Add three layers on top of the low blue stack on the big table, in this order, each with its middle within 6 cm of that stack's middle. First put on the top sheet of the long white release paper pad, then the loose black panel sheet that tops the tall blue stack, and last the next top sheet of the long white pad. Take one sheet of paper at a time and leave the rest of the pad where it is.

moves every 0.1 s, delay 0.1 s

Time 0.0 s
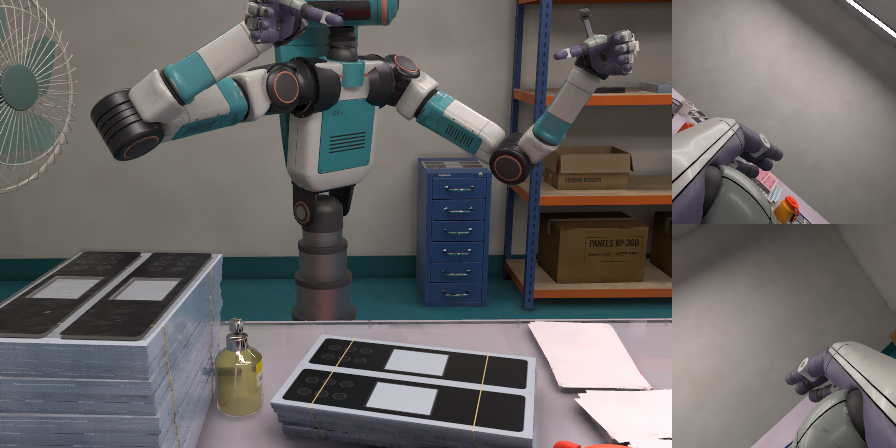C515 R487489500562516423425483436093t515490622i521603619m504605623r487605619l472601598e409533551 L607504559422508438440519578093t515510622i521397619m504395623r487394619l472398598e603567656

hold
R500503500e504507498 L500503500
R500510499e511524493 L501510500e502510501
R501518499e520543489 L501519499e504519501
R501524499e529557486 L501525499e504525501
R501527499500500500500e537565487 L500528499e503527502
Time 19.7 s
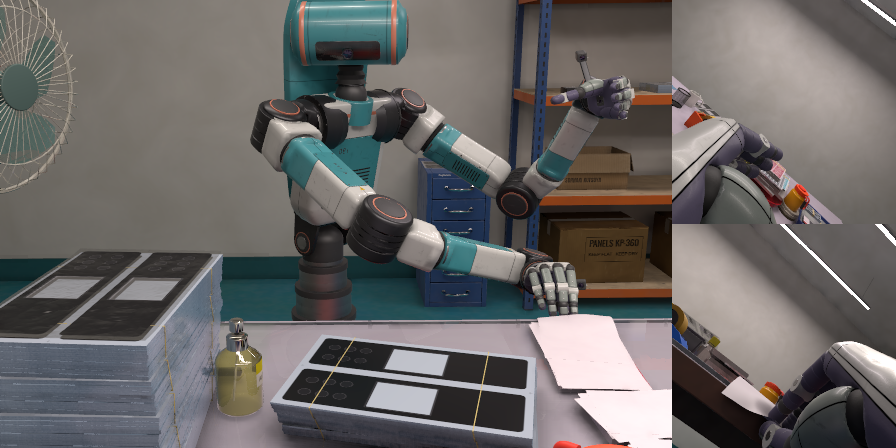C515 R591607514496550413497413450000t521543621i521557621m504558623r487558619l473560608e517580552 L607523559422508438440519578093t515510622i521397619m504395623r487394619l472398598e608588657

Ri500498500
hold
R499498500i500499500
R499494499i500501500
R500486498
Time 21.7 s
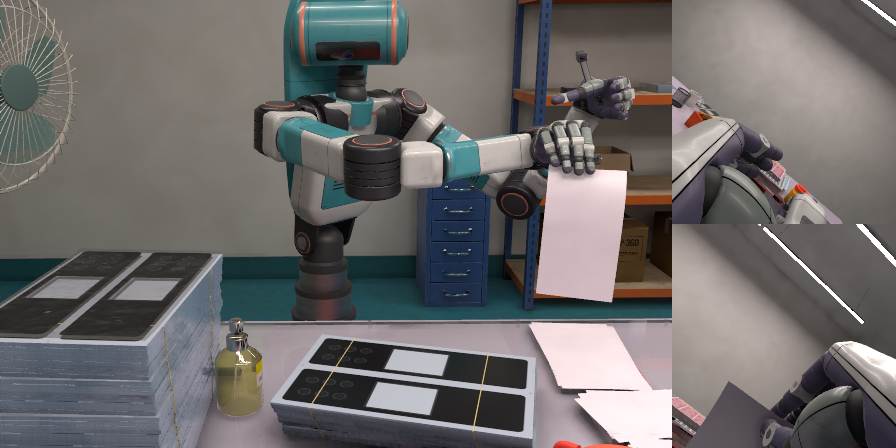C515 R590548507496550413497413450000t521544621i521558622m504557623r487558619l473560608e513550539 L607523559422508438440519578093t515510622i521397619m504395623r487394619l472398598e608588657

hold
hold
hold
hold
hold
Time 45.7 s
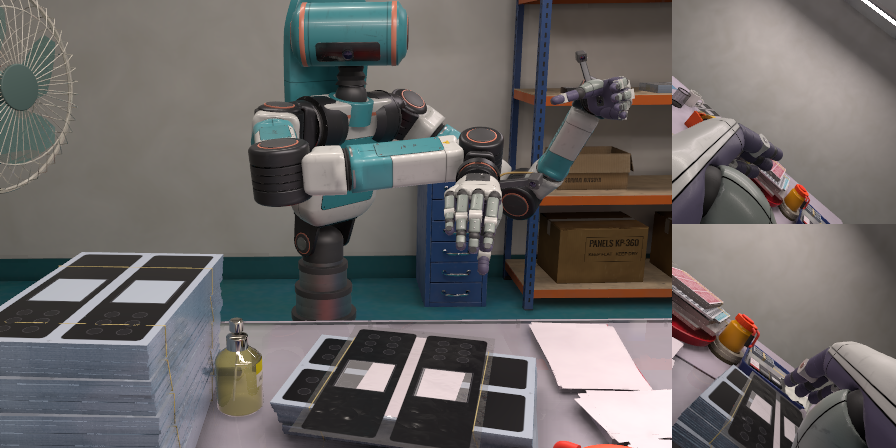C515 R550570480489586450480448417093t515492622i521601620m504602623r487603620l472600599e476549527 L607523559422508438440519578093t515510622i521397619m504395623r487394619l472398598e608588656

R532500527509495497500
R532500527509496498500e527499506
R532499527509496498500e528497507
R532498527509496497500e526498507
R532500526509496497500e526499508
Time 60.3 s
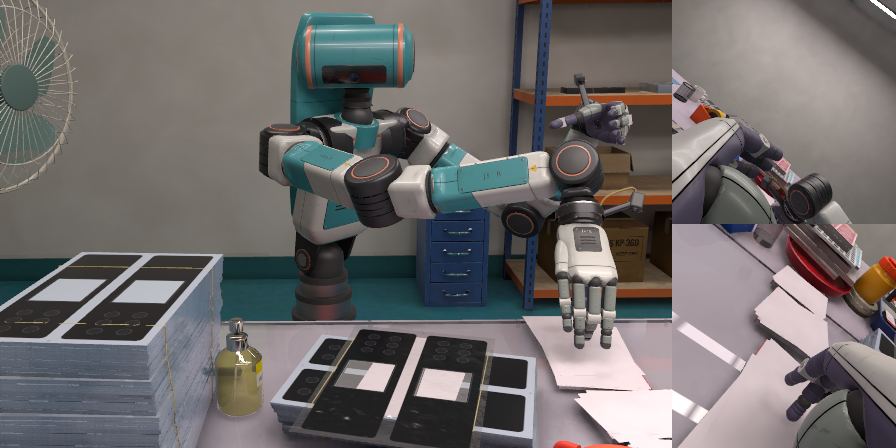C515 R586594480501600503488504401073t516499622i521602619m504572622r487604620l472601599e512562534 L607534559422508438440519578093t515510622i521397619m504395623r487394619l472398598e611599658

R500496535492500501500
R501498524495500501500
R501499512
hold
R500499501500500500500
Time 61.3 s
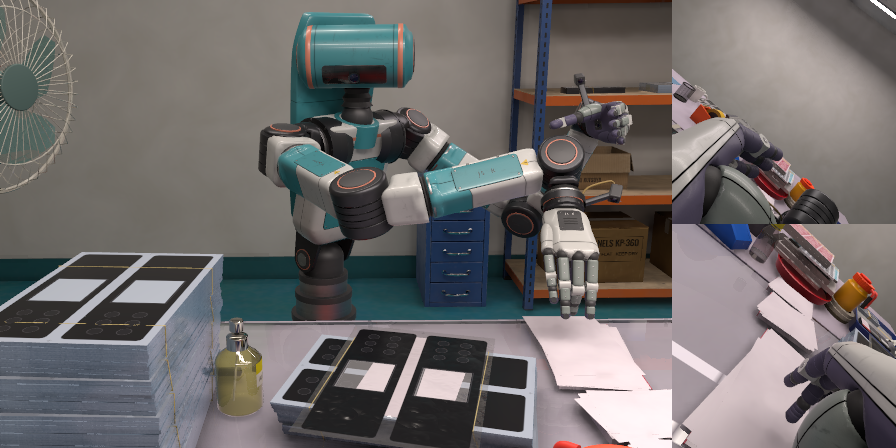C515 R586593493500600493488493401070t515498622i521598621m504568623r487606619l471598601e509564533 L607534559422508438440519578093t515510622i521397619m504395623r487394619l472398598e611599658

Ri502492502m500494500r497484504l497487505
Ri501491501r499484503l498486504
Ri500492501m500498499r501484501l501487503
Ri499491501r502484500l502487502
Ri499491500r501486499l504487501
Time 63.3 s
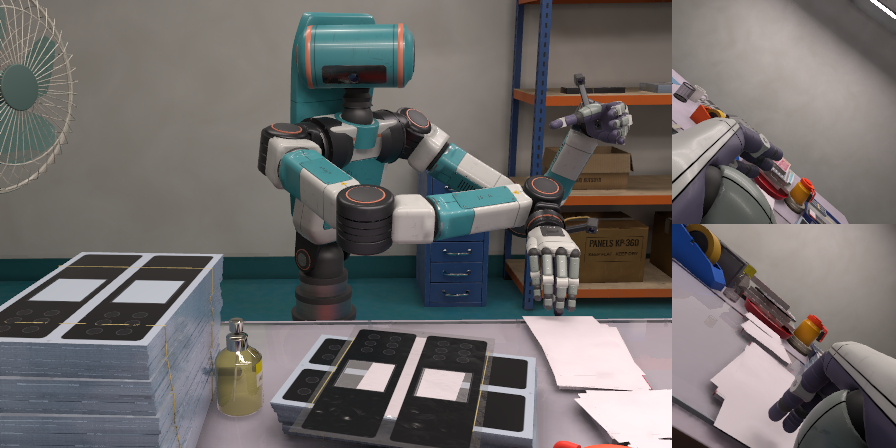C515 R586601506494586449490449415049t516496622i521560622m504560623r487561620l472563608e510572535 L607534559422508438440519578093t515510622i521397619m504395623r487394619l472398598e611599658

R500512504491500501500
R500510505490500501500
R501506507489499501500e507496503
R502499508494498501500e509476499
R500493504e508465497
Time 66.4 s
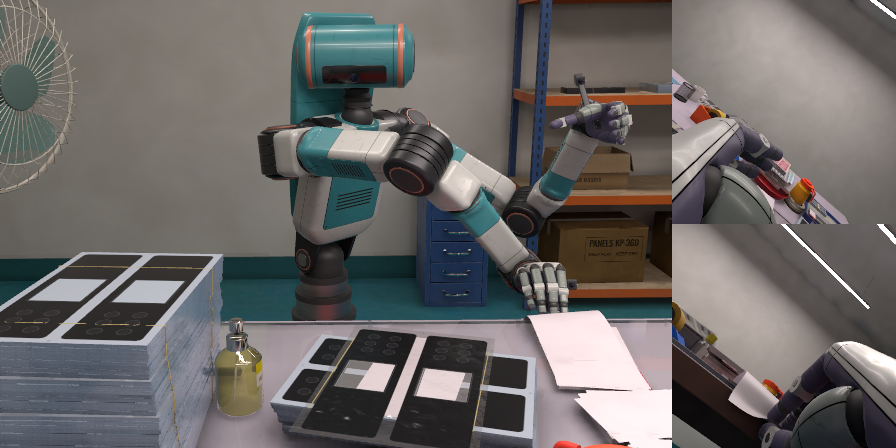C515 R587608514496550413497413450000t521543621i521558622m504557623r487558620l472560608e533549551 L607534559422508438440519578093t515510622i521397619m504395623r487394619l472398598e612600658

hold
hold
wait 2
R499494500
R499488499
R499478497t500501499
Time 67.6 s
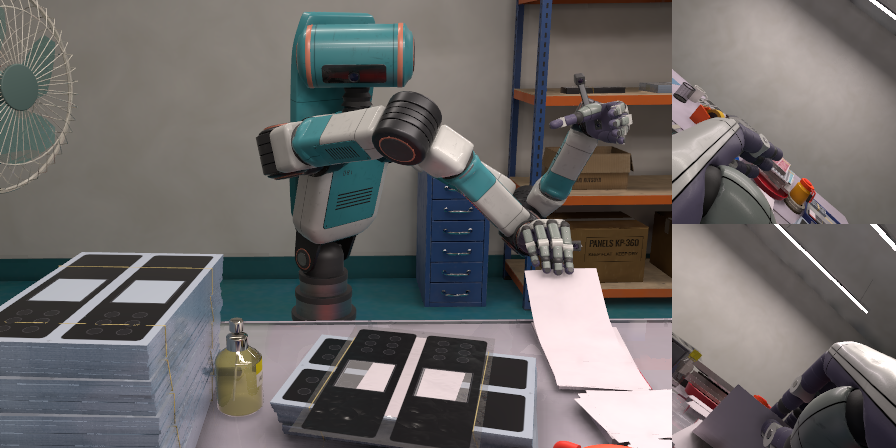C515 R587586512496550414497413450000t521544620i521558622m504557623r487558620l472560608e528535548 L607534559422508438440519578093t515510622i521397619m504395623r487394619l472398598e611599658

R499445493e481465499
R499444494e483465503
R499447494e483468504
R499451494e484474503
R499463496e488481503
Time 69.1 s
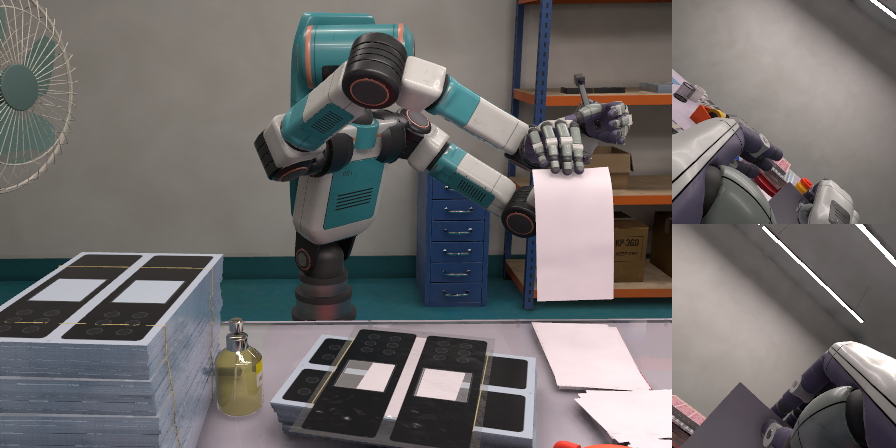C515 R586548507496550414497413450000t521544620i521558622m504557623r487558620l472560608e515511549 L607534559422508438440519578093t515510622i521397619m504395623r487394619l472398598e611599658

R500500500
hold
hold
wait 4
R495499494
R489498487499501500500
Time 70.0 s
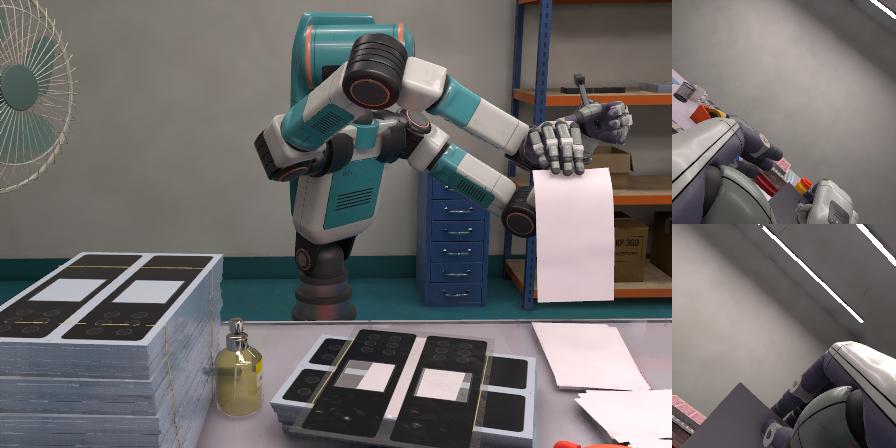C515 R586548507496550414497413450000t521544620i521558622m504557623r487558620l472560608e514512548 L607534559422508438440519578093t515510622i521397619m504395623r487394619l472398598e611600658

R480498475
R473497466498501500500e476497487
R468497460497502500500e472496487
R467496459497502500500e469504482
R467497458498502500500e463516475
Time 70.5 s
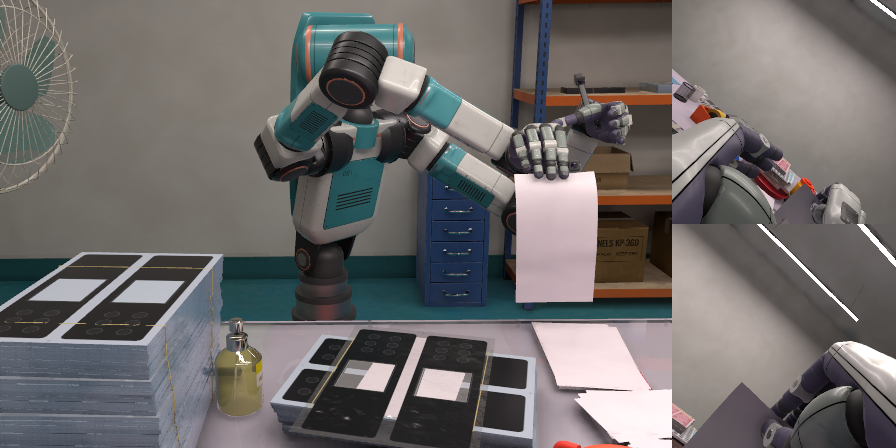C515 R575547492494547412496412453000t521544620i521558622m504557623r487558620l472560608e504511543 L607534559422508438440519578093t515510622i521397619m504395623r487394619l472398598e611599658

R467498457498502501500e461524473
R467497457498502501500e461528475
R466495458497502500500e463529479
R466497458497502500500e465529483
R467497457497502500500e467524488
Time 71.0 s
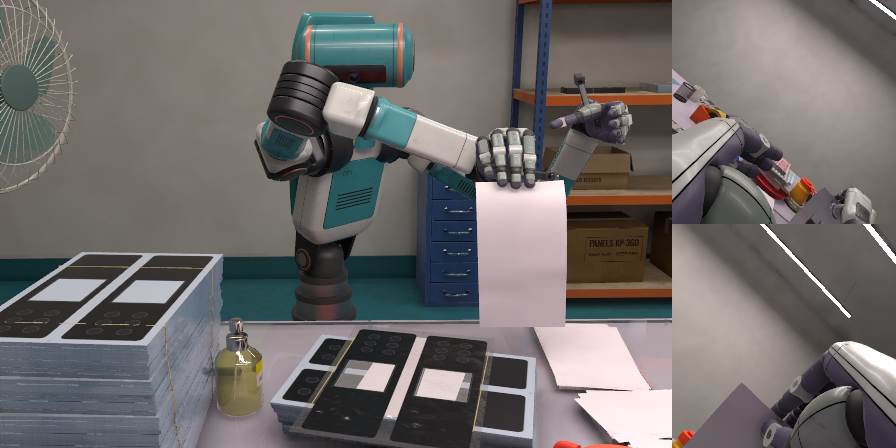C515 R556545469490544411495410456000t521544620i521558622m504557623r487558620l472560608e483523530 L607534559422508438440519578093t515510622i521397619m504395623r487394619l472398598e611600658

R466496458497502500500e473518492
R466496458497502500500e476517494
R467497458497502500500
R467497458497502500500
R467496458497502500500
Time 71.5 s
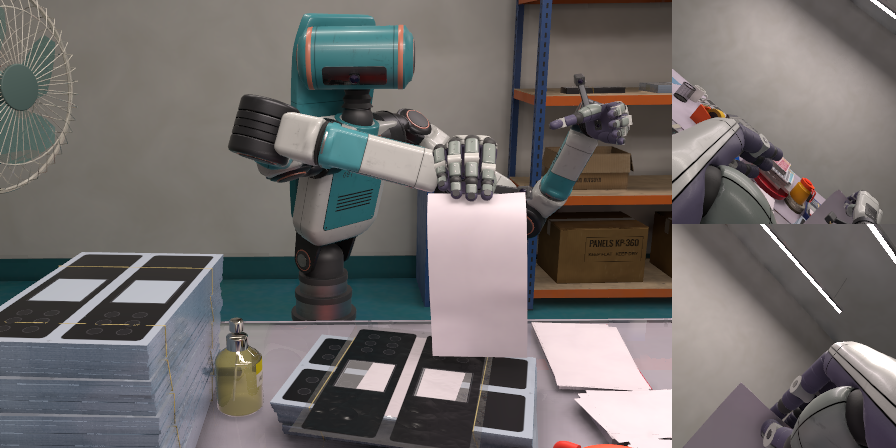C515 R536544443485539409494408461000t521544620i521558622m504557623r487558620l472560608e467534526 L607535559422508438440519578093t515510622i521397619m504395623r487394619l472398598e612600657

R467497458498502500500e492504500
R468498459498502500500e496503500
R470497464498502500500e497508499
R478505477500502500500e494513499
R487512493503501499500
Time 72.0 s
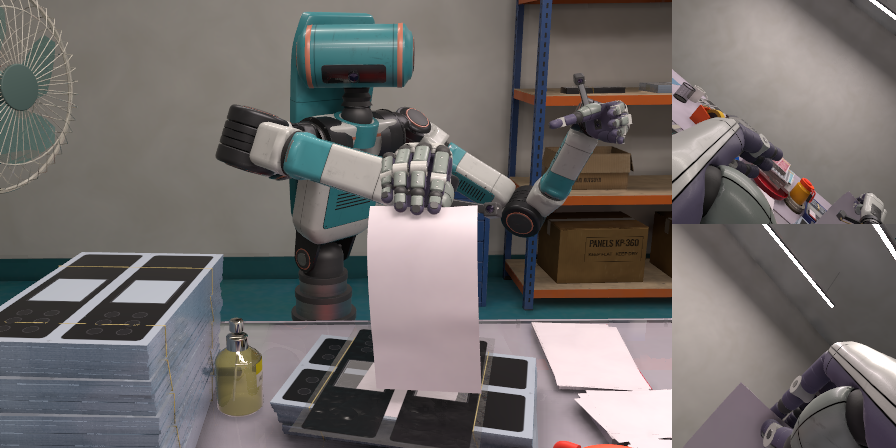C515 R519542422481536409493407465000t521544620i521558622m504557623r487558620l472560608e464539525 L607535559422508438440519578093t515510622i521397619m504395623r487394619l472398598e611600658

R497518513506500498500
R505523526508500498500
R509526532509500498500
R509526533511500498500
R509527533512500498500e496500500
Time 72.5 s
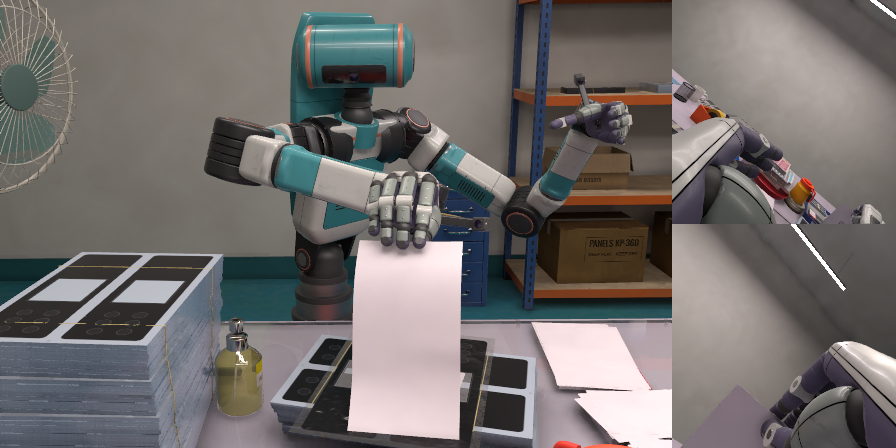C515 R520555432483548414490413453000t521544620i521558622m504557623r487558620l472560608e458541525 L607534559422508438440519578093t515510622i521397619m504395623r487394619l472398598e611599658

R509529531512500498500e499499500
R508532528512500498500
R506534524512501498500
R505535520511501498500
R505534516510500498500
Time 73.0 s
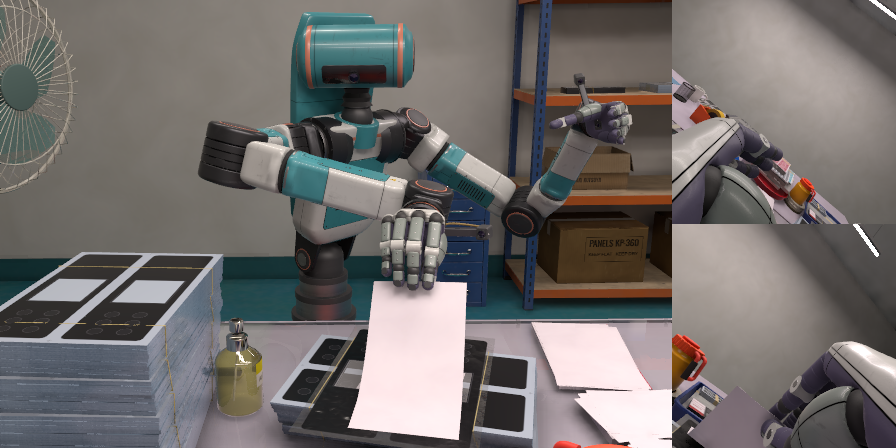C515 R524573447485567427486425435000t521544620i521558622m504557623r487558620l472560608e458544525 L607534559422508438440519578093t515510622i521397619m504395623r487394619l472398598e611599658

R503526511508500498500
R501517506506500499500e500501500
R501507503
hold
hold
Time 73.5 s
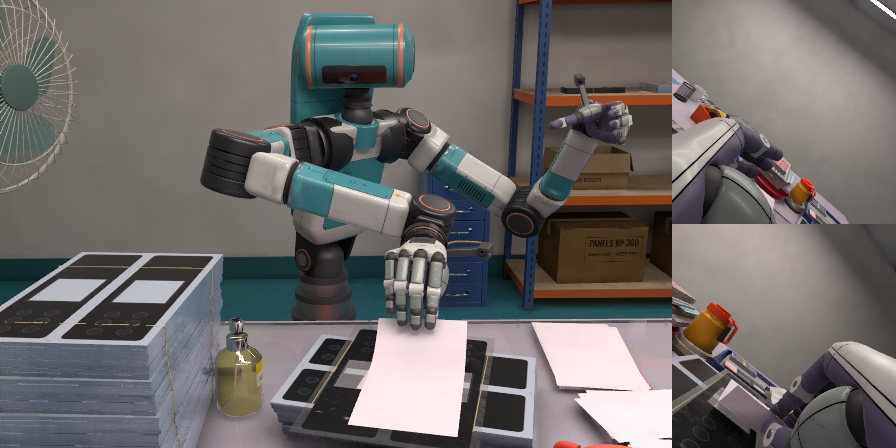C515 R525583452486574434485433427000t521544620i521558622m504557623r487558620l472560608e458545525 L607534559422508438440519578093t515510622i521397619m504395623r487394619l472398598e611600658

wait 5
R500498500t493489501i500502500m500503500r500503500l501503500
Rt492483502i499506501m500507500r500507500
Rt495484501i500509501m500509500r501507499l500509500
Rt499489500i500511500m500511500r501508499l500510500
Rt501491500i500512500m500511500r500509500l500511500
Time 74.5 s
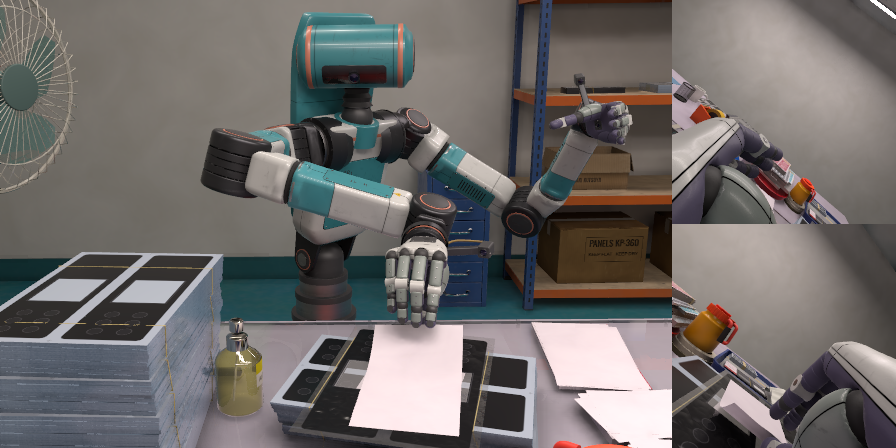C515 R525583452486574434485433427019t514530622i521564623m504564623r487564620l473564608e458545525 L607534559422508438440519578093t515510622i521397619m504395623r487394619l472398598e611600658

Rt501490500i500511500m500511500r500511500l501509499
Rt500489500i500510500m500511500r500513500l501509499
Rt500489500i500510500m500511500r500513500l500509498
Rt500489500i500511500m500511500r500512500l499512497
Rt500489500i500511499m500511500r500511500l499513496
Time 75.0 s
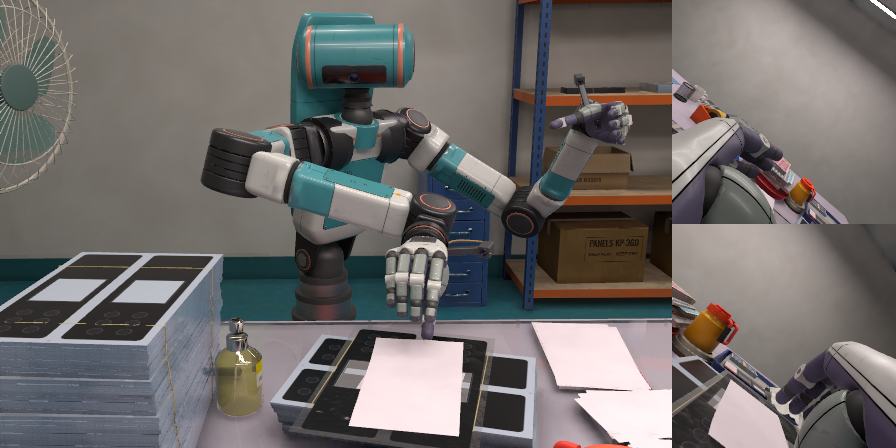C515 R525583452486574434485433427055t515513622i521583623m504583623r488583619l473581606e458545525 L607534559422508438440519578093t515510622i521397619m504395623r487394619l472398598e611600658

Rt500489500i500510498m500511500r500510500l500508497
Rt500488500i500510498m500511500r500511500l500508497
Rt500486500i500510498m500511500r500508500l499509496
Rt500484499i500509497m500510500r500508501l499509495
Rt500487498m500506500
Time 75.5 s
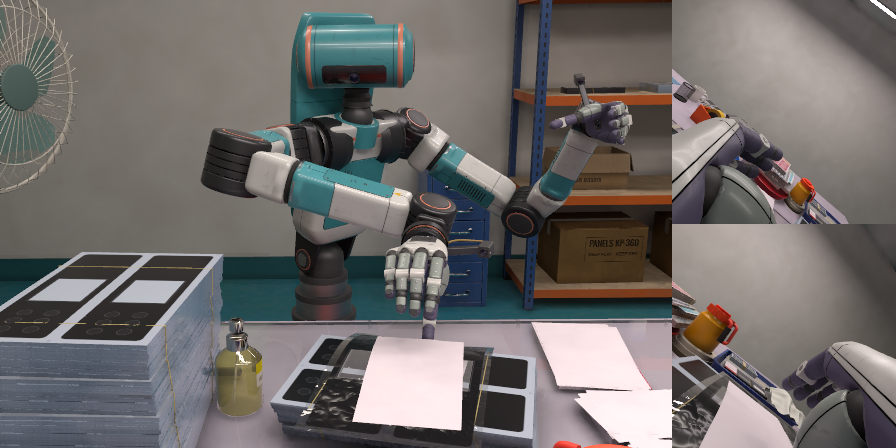C515 R525583452486574434485433427087t515497622i521598621m504599623r488598620l472596601e458545525 L607534559422508438440519578093t515510622i521397619m504395623r487394619l472398598e611600658

Rt500491498r500503500
R499499501t500496499r500503499
R499498501t500499500
R500497501t500502501
R501496502t500503501
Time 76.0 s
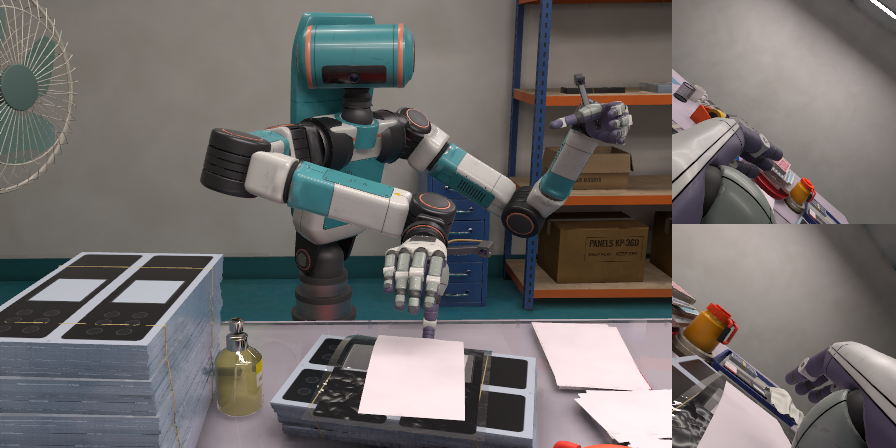C515 R525583452486574435485433427093t515483620i521604619m504605623r488605620l472601598e458545525 L607534559422508438440519578093t515510622i521397619m504395623r487394619l472398598e611600658

R502496506t500504501
R503496512t500505501
R504494517
R505490519501500499500
R505482520504502499500t500501500
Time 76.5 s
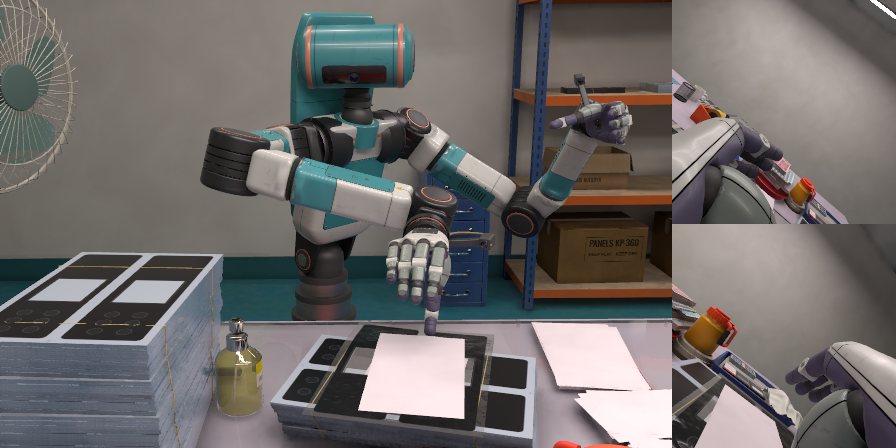C515 R527580458486574435485433427093t515489622i521604619m504605623r488605619l472601598e458544525 L607534559422508438440519578093t515510622i521397619m504395623r487394619l472398598e611600658

R505471519507503498500e503483502
R506461519510504498500
R506454521512504497500
R506454523513503497500
R506456525512502497500e507477505
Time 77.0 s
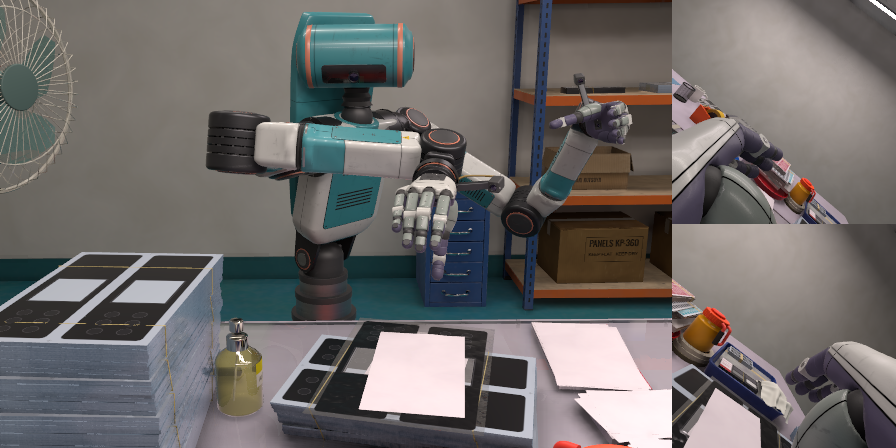C515 R530562469487585449477447418093t515490622i521604619m504605623r488605619l472602598e460534526 L607534559422508438440519578093t515510622i521397619m504395623r487394619l472398598e611599658

R506464522510501498500
R505475516507500498500
R502486509504500499500
hold
hold
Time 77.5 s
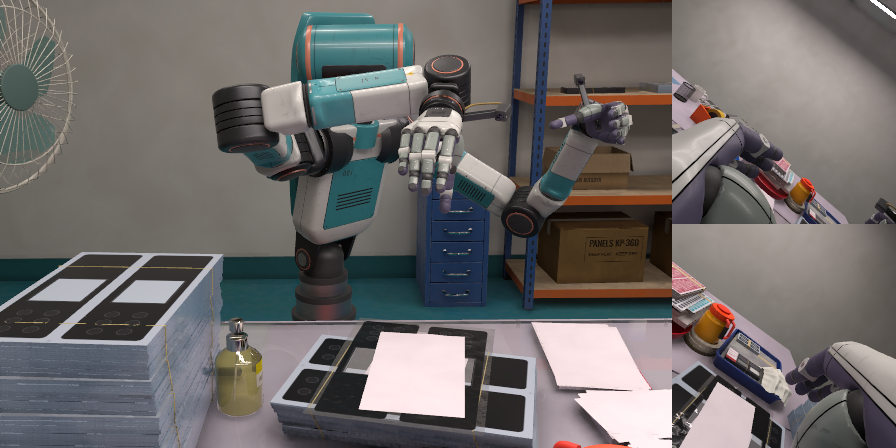C515 R533548478489591461475459412093t515490622i521604619m504605623r488605619l472602598e463528528 L607534559422508438440519578093t515510622i521397619m504395623r487394619l472398598e611599658

hold
hold
hold
R497507489
R493516476
R489524465501500500500
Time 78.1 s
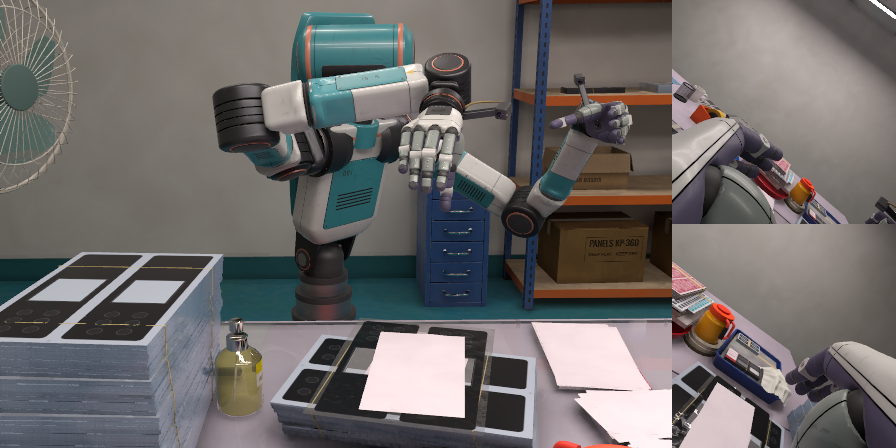C515 R532550475489591461475459412093t515490622i521604619m504605623r488605619l472602598e462530527 L607534559422508438440519578093t515510622i521397619m504395623r487394619l472398598e611599658

R488528460e494513497
R488529457501500499500e495511498
R488529457
R487530456
R487530457500500499500
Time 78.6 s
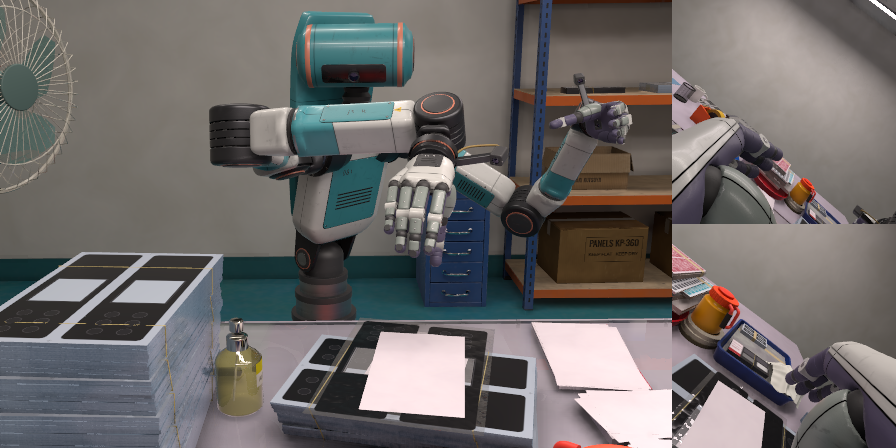C515 R526564455489592463475462411093t515490622i521604619m504605623r488605619l472602598e460536526 L607534559422508438440519578093t515510622i521397619m504395623r487394619l472398598e611599658

R489528461501500499500
R491525467
R495520480
R497515492
R499512497e500502500
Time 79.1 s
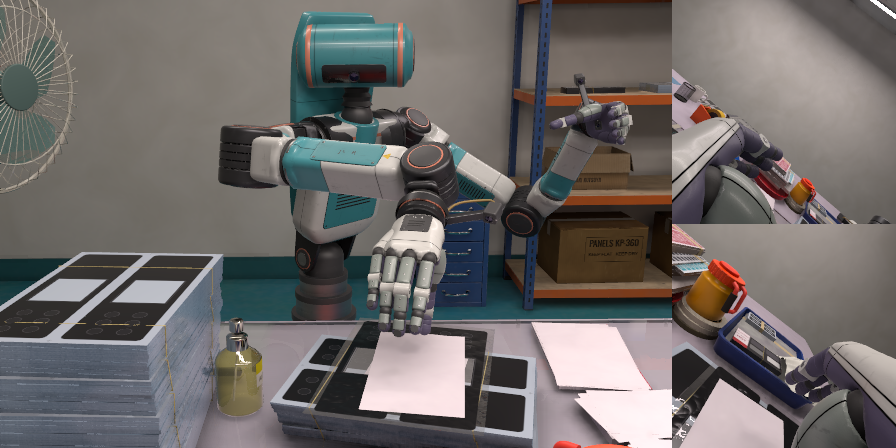C515 R521580436490593464474463411093t515490622i521604619m504605623r488605619l472602598e464544524 L607534559422508438440519578093t515510622i521397619m504395623r487394619l472398598e611599658

R499512498
R500509497
R499505496
R497502493
R496502489
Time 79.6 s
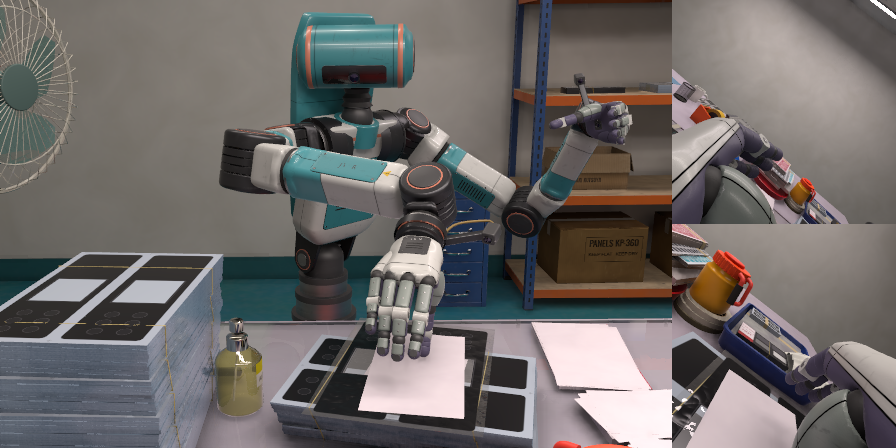C515 R520584434490593464474463411093t515490622i521604619m504605623r488605619l472602598e465545524 L607534559422508438440519578093t515510622i521397619m504395623r487394619l472398598e612599658

R496502487
R496502487
R497502488
R497502491t500501500
R498502495
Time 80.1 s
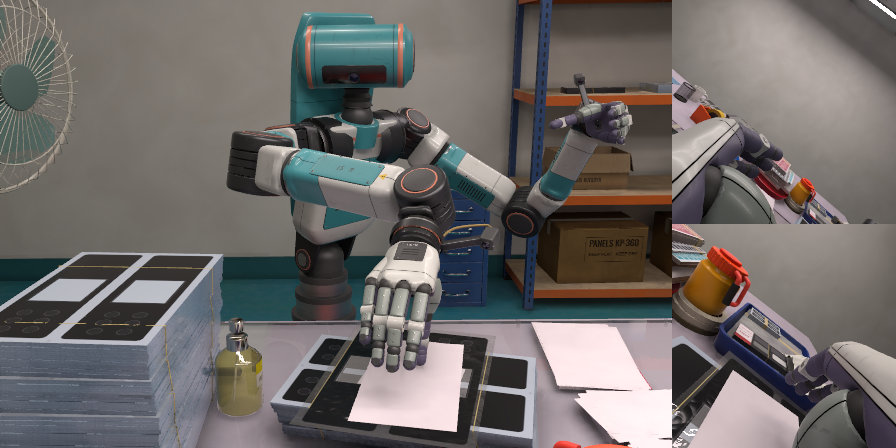C515 R518584428490593465474463411093t515490622i521604619m504605623r488605619l472602598e469546524 L607534559422508438440519578093t515510622i521397619m504395623r487394619l472398598e611600658

hold
hold
hold
R500497500t501500501
R500492500
R501482504
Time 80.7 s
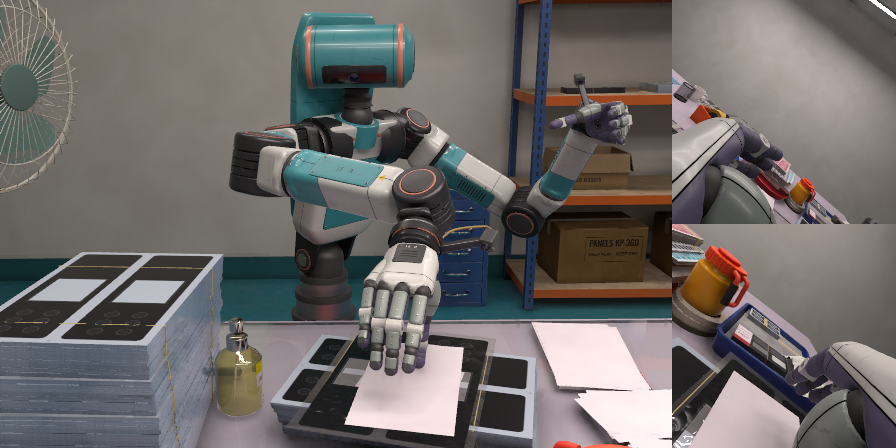C515 R518584427490593464474463411093t515490622i521604619m504605623r488605619l472602598e469546524 L607534559422508438440519578093t515510622i521397619m504395623r487394619l472398598e612600658

R503472510
R505465519t499500499e490482504
R507462526
R507460530
R508460532
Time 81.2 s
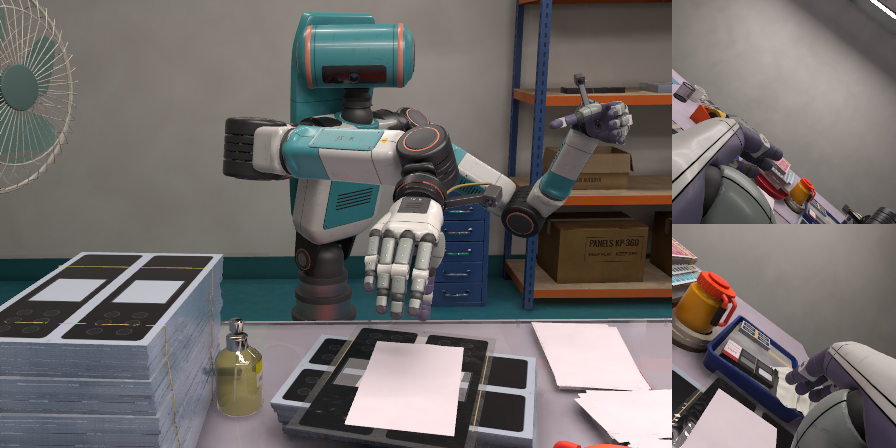C515 R520569434490593463474462411093t515491622i521604619m504605623r488605619l472602598e465539525 L607534559422508438440519578093t515510622i521397619m504395623r487394619l472398598e611599658

R509460532
R508462530e497483505
R506471523e500485504
R504481515e500491503
R502491507e502495501
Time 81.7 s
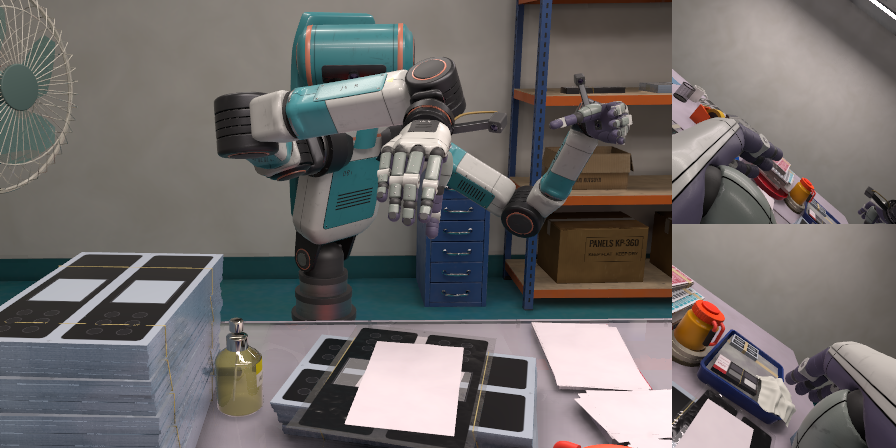C515 R525549451490593464474462411093t515490622i521604619m504605623r488605619l472602598e463530527 L607534559422508438440519578093t515510622i521397619m504395623r487394619l472398598e611600658

hold
R500499501
hold
hold
hold
